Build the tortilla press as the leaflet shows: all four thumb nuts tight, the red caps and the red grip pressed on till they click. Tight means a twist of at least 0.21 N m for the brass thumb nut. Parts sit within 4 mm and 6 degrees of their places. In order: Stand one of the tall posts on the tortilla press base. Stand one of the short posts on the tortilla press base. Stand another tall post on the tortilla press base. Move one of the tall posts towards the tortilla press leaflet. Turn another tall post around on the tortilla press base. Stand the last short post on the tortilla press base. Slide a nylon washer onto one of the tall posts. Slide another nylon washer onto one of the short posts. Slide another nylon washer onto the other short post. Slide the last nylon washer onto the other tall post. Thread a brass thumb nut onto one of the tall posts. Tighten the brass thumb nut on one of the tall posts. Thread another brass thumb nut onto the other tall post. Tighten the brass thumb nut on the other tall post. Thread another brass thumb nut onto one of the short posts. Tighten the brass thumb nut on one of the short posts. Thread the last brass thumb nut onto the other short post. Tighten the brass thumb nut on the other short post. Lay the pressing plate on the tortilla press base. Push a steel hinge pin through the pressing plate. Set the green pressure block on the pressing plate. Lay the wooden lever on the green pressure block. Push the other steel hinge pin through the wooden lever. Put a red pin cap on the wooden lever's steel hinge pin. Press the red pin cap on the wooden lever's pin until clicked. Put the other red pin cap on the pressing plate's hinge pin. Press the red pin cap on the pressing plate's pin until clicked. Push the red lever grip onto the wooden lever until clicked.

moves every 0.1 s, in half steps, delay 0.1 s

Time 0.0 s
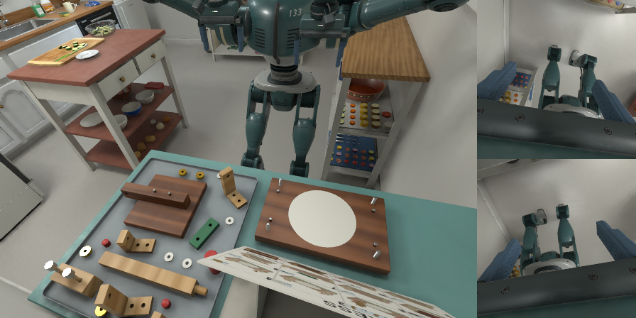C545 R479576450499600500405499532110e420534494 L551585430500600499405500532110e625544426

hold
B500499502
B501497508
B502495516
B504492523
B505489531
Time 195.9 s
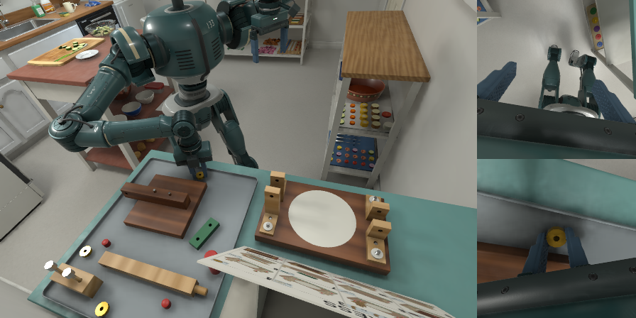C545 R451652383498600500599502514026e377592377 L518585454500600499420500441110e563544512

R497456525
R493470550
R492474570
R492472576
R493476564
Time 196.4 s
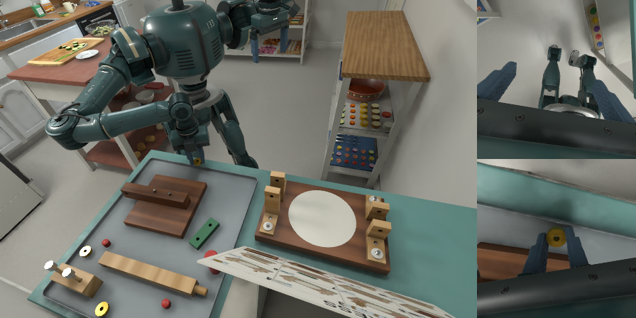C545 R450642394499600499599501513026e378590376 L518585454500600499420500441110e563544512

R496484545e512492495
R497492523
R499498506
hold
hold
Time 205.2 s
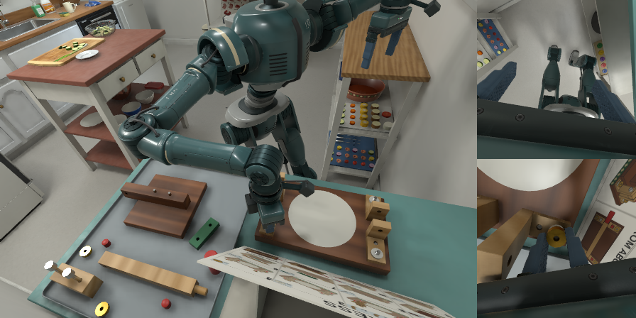C545 R504639327501600501502501400032e435585357 L595585427500600499420500441110e640544485

R500500500502520501500
hold
R498500499500492500500
R500500500498456499500
R500500500498418499500
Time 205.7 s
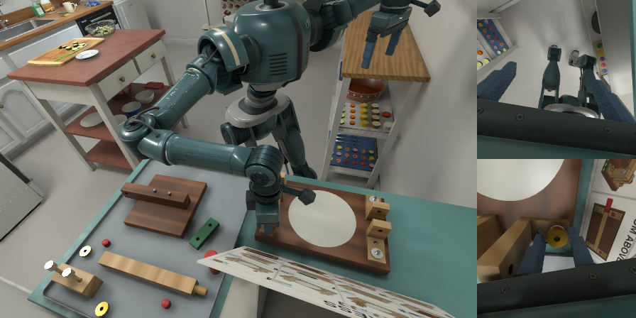C545 R504639327501600501507501400034e435585357 L595585427500600499420500441110e640544485

R500500500500400500500
R500500500500398500500
R500500500498398499500e501492498
R500500500496398498500
R500500500498396499500
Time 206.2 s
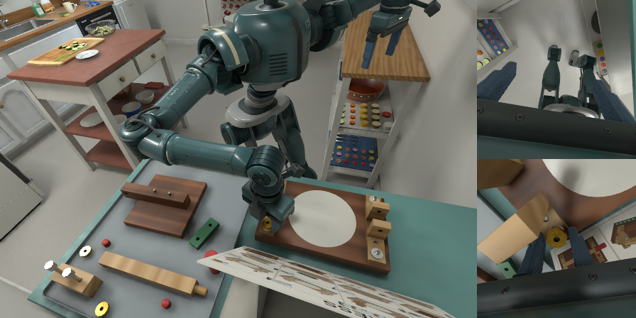C545 R504639327499600501586501448034e436585357 L595585427500600499420500441110e640544485

R500500500497396501500
R500500500497398501500
R500500500498398499500
R500500500500398500500
R500500500500398500500
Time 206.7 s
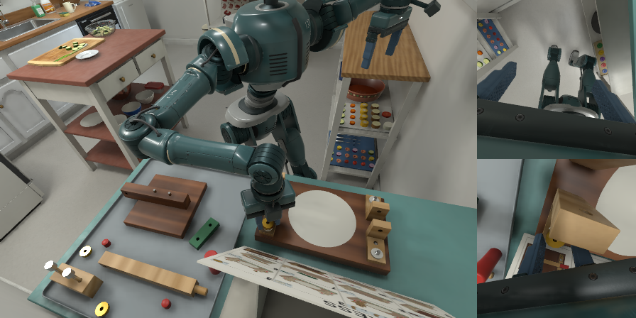C545 R503639327498600500591502542034e436585357 L595585427500600499420500441110e640544485

R500500500498396499500
R500500500498396499500
R500500500498398499500e495492502
R500500500498398499500
R500498500498398499500
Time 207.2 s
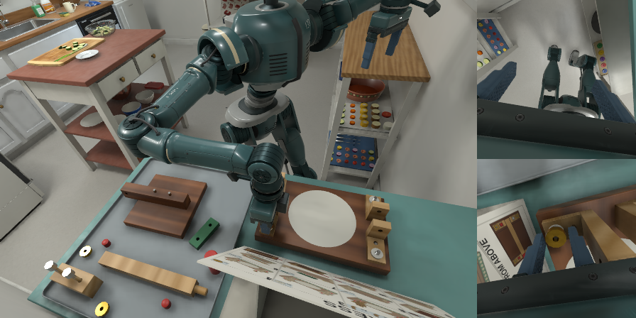C545 R504639327499600499515502599034e435584357 L595585427500600499420500441110e640544485

R500500500498396499500
R500500500498396499500
R500500500499398502500
R500500500499398502500
R500500500498398499500
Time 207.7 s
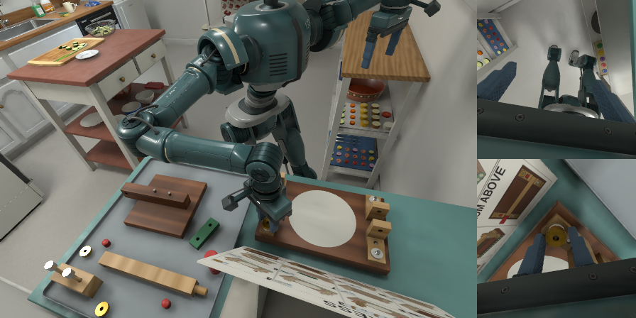C545 R504639327500600499426501568034e435584357 L595585427500600499420500441110e640544485

R500500500498398499500
R500500500498404499500e497492501
R500500500500440500500
R501500498500478500500
hold
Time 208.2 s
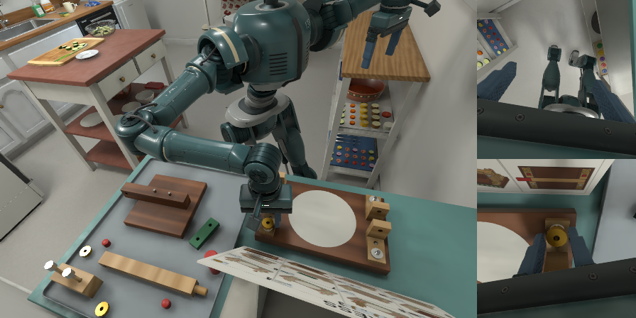C545 R504639326502600499400502508034e434583357 L595585427500600499420500441110e640543485

R500500500500502500486
hold
R500500500500500500500
hold
hold
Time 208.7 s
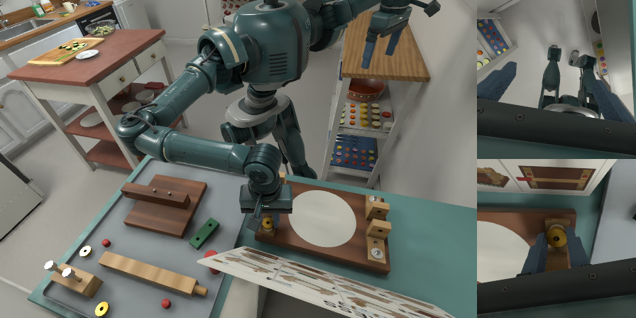C545 R503639326501600499400501509027e434583357 L595585427500600499420500441110e640543485

hold
R502500501500544500500
R502500501502588501500
R502500501502600501500
R502500501501602498500
R500500500501604498500
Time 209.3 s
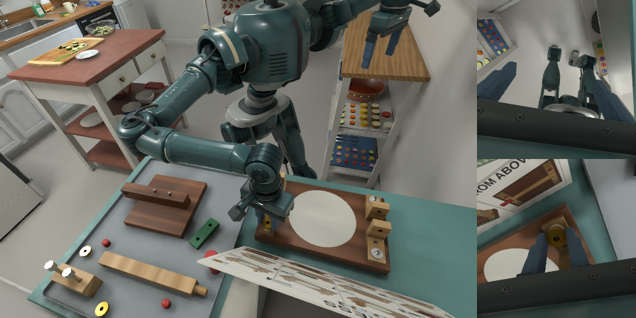C545 R503639326500600498430502572027e435584357 L595585427500600499420500441110e640543485

R502500501503604499504
R502500501502602501500
R502500501502602501500
R502500501502604501500e501498498
R501500503503604499500
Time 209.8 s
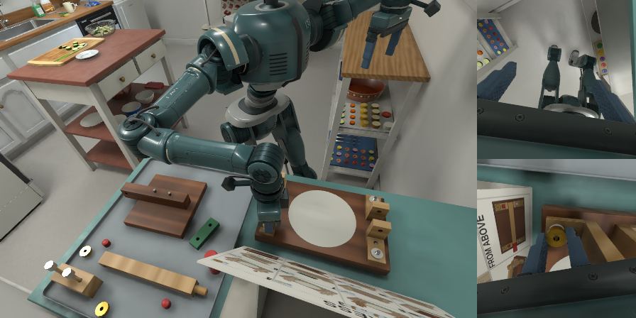C545 R504639326499600499521502598027e435584357 L595585427500600499420500441110e640544485

R501500503503602499500
R501500503502602501500
R501500503502604501500
R501500503503604499500
R502500501503602499500
